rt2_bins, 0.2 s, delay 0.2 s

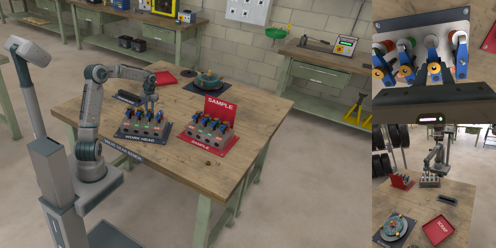R 569 11 1133, -1 0 -100, 34 -94 0, 28. Base. Camera -642 -957 2050, 73 41 -55, 53 -85 6

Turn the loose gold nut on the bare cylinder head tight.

0 128 128 128 128 127 51 195 128 128 128
